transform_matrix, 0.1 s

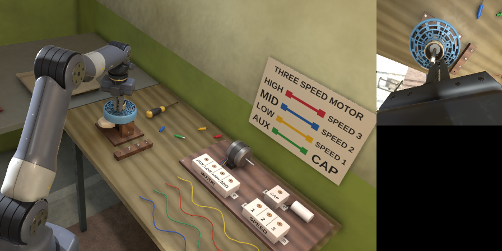R 612 -57 140, 2 -1 -100, 8 -100 1, 7. Base. Camera -387 -394 869, 80 5 -60, 17 -98 14
matrix: 0.997 0.075 0.017 0.612 0.075 -0.997 -0.009 -0.057 0.017 0.011 -1.000 0.140; gripper: 0.007
base: 0.000 0.000 0.000

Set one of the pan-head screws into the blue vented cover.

matrix: 0.997 0.075 0.032 0.612 0.075 -0.997 -0.007 -0.057 0.032 0.010 -0.999 0.140; gripper: 0.000
